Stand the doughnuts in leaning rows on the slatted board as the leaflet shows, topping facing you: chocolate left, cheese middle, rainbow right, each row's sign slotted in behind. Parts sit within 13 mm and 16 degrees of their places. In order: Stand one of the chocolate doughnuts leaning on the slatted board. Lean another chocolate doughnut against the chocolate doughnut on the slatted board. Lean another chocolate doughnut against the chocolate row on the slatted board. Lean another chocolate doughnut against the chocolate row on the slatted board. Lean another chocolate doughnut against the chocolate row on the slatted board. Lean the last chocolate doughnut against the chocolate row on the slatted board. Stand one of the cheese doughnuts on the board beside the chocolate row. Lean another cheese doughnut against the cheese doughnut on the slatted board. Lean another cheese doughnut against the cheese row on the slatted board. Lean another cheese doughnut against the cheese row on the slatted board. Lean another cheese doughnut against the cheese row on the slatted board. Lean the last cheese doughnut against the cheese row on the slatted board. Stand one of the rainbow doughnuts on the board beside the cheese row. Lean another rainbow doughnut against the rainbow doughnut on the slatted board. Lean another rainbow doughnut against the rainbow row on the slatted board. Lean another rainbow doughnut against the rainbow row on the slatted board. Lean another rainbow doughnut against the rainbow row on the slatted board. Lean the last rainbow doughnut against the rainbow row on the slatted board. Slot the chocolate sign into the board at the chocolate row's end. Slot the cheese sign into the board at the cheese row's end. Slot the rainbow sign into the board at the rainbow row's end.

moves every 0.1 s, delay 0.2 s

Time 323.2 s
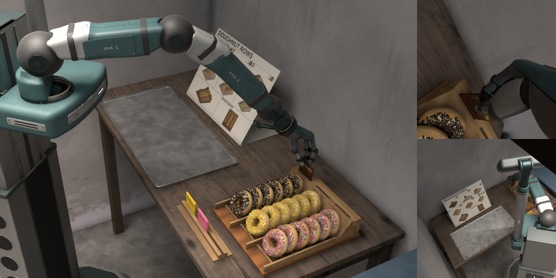C534 R577748584519593468582503557000t516539624i521555625m504553625e480638573

hold
R500501499500500498500
R501502499501501497500
R501503499
R500505500
R500507500
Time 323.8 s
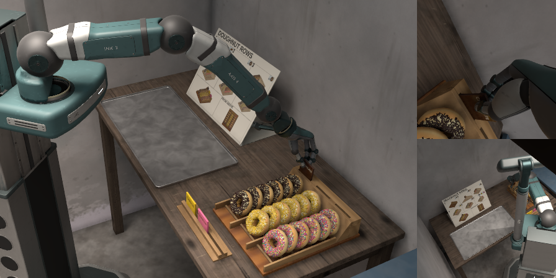C534 R577749584521593469583500556000t516539624i521555625m504553625e481639573

R499507501
R499505501
R499503501
R499503501
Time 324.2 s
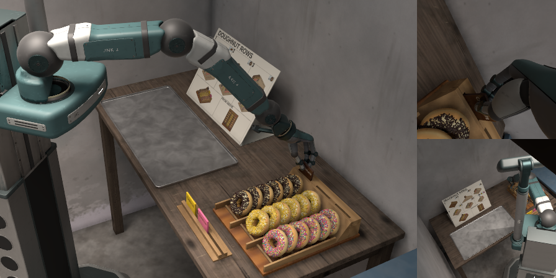C534 R577752584521593469583500556000t516539624i521555625m504553625e481641573

R499503501
R500502501
hold
hold
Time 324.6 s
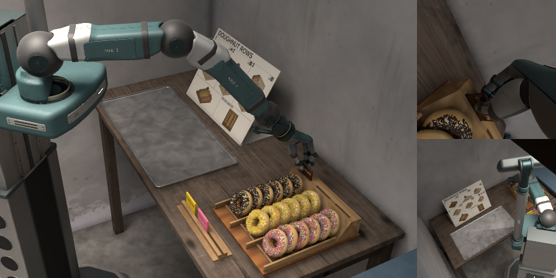C534 R577752585521593469583500556000t516539624i521555625m504553625e481642573

Rt500510496i499494498m500496498
Rt500504499i500498499m500498499
Rt500499500i500501500m500501500
Rt500497500i500503500m500503500
Rt500495500i500505500m500505500
Rt500492500i500509500m500510500
Ri500505500m500508500
